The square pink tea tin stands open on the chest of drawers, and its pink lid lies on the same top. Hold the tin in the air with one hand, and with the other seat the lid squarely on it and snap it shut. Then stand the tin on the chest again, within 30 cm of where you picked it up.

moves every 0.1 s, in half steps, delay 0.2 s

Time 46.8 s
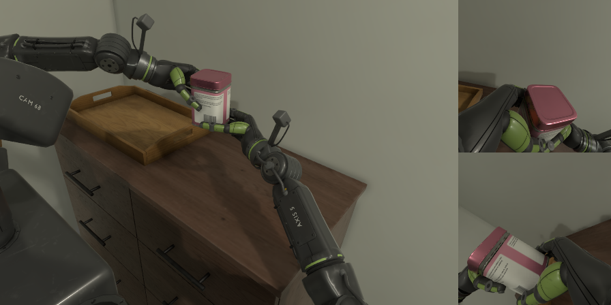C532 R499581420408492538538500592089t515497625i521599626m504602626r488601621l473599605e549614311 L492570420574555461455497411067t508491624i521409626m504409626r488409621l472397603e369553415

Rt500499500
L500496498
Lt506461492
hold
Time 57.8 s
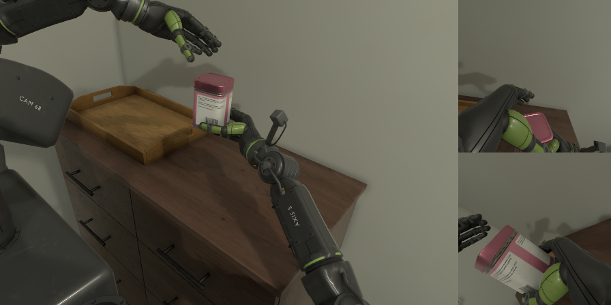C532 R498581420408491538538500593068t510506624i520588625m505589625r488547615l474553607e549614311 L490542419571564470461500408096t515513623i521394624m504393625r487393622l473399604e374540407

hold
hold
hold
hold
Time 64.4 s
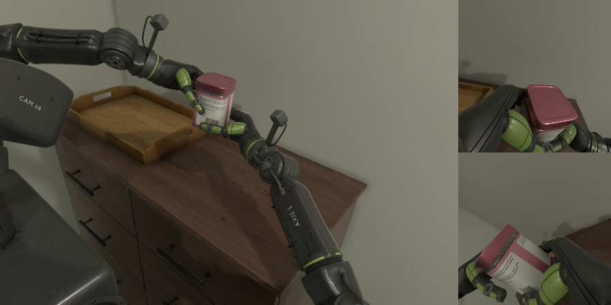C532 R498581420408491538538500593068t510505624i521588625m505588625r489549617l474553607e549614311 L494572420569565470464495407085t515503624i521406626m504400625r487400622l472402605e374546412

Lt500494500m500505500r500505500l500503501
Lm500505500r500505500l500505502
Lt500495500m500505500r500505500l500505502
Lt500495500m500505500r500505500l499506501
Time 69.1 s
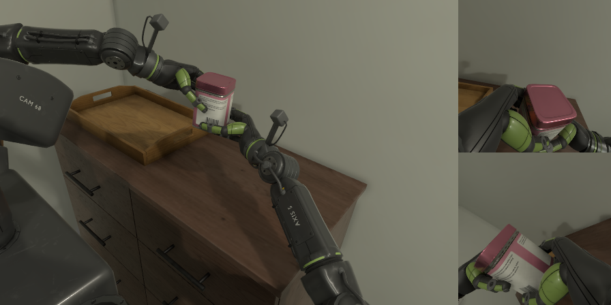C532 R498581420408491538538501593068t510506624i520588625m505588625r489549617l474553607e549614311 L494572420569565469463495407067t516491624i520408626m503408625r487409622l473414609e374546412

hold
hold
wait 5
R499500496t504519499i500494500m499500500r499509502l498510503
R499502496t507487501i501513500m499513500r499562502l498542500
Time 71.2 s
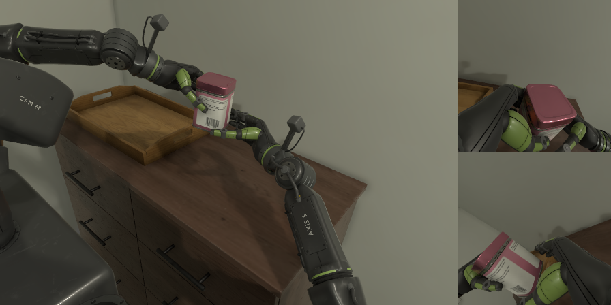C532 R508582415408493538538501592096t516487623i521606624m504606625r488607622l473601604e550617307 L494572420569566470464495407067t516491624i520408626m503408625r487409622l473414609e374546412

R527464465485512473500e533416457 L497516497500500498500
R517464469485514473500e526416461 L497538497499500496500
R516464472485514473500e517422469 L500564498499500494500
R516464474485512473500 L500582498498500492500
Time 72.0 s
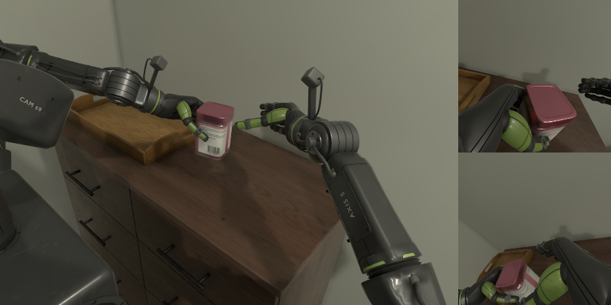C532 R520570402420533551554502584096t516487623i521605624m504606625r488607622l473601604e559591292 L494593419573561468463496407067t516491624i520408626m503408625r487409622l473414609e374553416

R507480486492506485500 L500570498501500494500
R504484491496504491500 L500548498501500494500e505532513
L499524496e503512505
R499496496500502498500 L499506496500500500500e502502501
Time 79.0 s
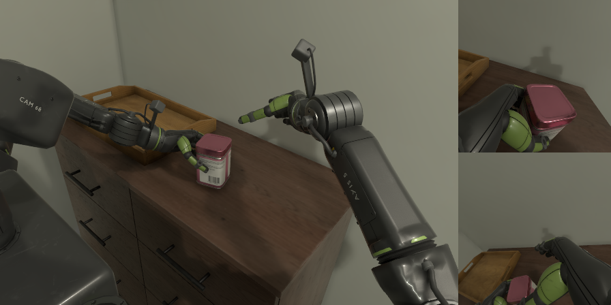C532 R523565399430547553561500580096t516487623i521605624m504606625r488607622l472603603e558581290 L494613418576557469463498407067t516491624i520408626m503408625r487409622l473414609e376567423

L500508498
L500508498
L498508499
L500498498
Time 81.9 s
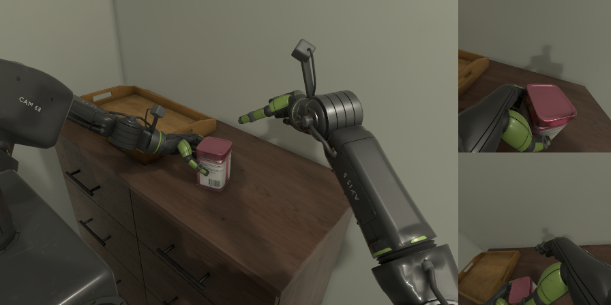C532 R523565399430547553561500580096t516487623i521605624m504606625r488607622l472603603e558581290 L494615418575558470463500407067t518491625i520408626m503408625r487409622l473414609e377568424

L498498499t498512501i500491500m500490500r500487500l500486495
Lt498520498i500488498m500487499l499485494
Lt497524496i501489498m500486499r500490499l500492496
Lt499515496i501492497m500493499l499493497
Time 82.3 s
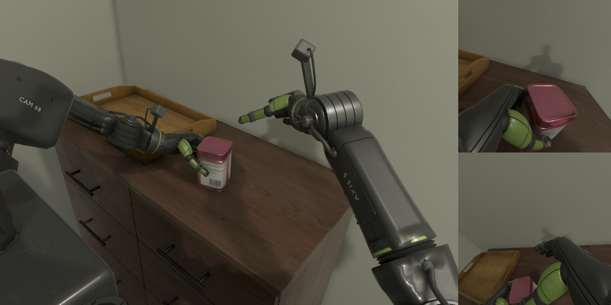C532 R523565399430547553561500580096t516487623i521605624m504606625r488607622l472603603e558581290 L494615418575558470463500407077t516495626i521402626m504403626r488400623l473403606e377568424

Lt500505499i500497499m500498500
Li499500500
Li500499500
hold
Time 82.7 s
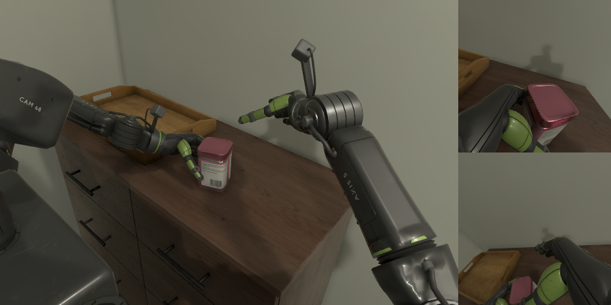C532 R523565399430547553561500580096t516487623i521605624m504606625r488607622l472603603e558581290 L494616418575558470463500407096t515514622i521395624m504393625r488394622l472397603e377568424

hold
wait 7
L494496501
L482492504
L465484510
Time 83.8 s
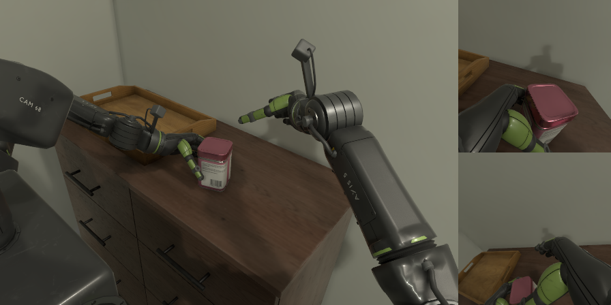C532 R523565399430547553561500580096t516487623i521605624m504606625r488607622l472603603e558581290 L494615418575558470463500407096t515512623i521394624m504393625r488394622l472397603e377568424

L449474518
L439462521
L435450521
L443450520
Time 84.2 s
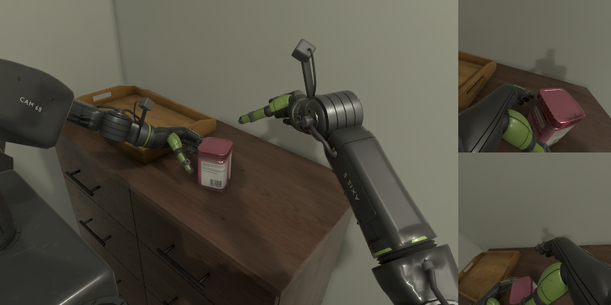C532 R523565399430547553561500580096t516487623i521605624m504606625r488607622l472603603e558581290 L486612421575558470463500407096t515512623i521394624m504393625r488394622l472397603e368568421

L458460514
L475474508
hold
hold
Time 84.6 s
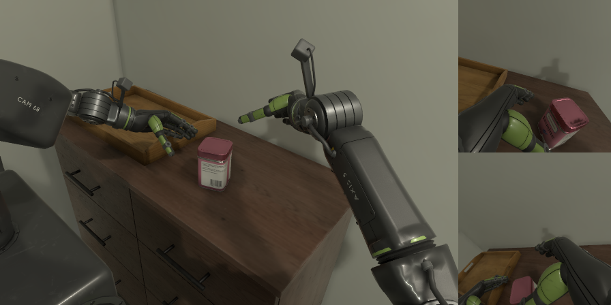C532 R522565399430547553561500580096t516487623i521605624m504606625r488607622l472603603e558581290 L475602425576558470463500407096t515512623i521394624m504393625r488394622l472397603e354567413

hold
hold
hold
hold
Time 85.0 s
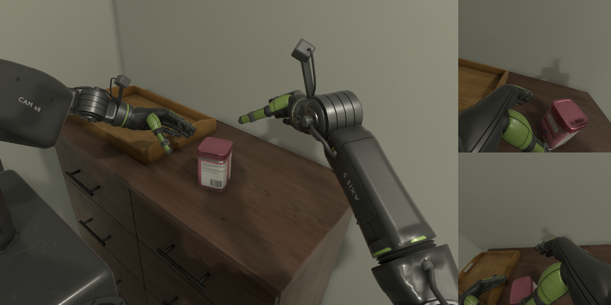C532 R523565399430547553561500580096t516487623i521605624m504606625r488607622l472603603e558581290 L475602426575558470463500407096t515512623i521394624m504393625r488394622l472397603e353567412

hold
hold
hold
hold
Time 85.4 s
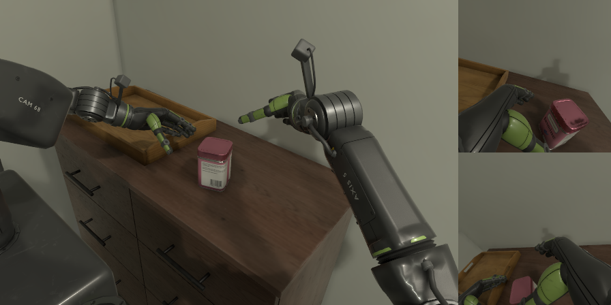C532 R523565399430547553561500580096t516487623i521605624m504606625r488607622l472603603e558581290 L475602426575558470463500407096t515512623i521394624m504393625r488394622l472397603e353567412

hold
hold
hold
hold
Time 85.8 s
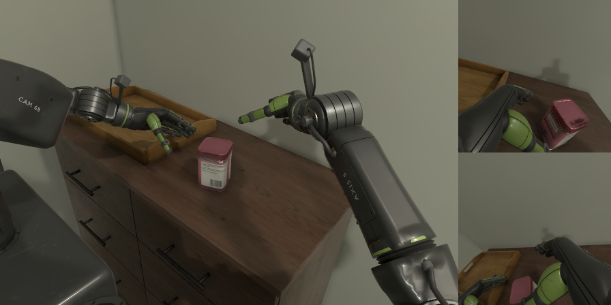C532 R523565399430547553561500580096t516487623i521605624m504606625r488607622l472603603e558581290 L475602426575558470463500407096t515512623i521394624m504393625r488394622l472397603e353567412

done
